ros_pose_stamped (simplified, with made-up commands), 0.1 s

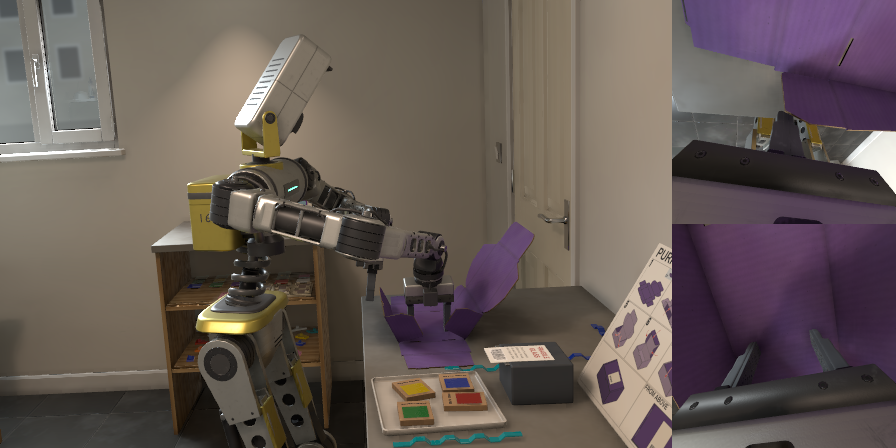R 420 11 16, -5 20 -98, 97 22 0, 70. L 244 192 34, -9 -28 -96, 24 -94 25, 0. Base. Camera 614 -1614 565, -24 95 -18, 97 23 -6
right_pose: {position: {x: 0.4196, y: 0.0108, z: 0.0164}, orientation: {x: -0.620, y: -0.778, z: -0.064, w: 0.081}}
right_gripper: {position: 0.0700}
left_pose: {position: {x: 0.2437, y: 0.1924, z: 0.0338}, orientation: {x: 0.982, y: 0.114, z: -0.062, w: 0.136}}
left_gripper: {position: 0.0000}
base: {forward: 0.0000, left: 0.0000, turn_left: 0.000}

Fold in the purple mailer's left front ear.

right_pose: {position: {x: 0.4203, y: 0.0115, z: 0.0026}, orientation: {x: -0.621, y: -0.777, z: -0.065, w: 0.081}}
left_pose: {position: {x: 0.2457, y: 0.1926, z: 0.0328}, orientation: {x: 0.982, y: 0.114, z: -0.064, w: 0.136}}
base: {forward: 0.0002, left: 0.0001, turn_left: 0.000}
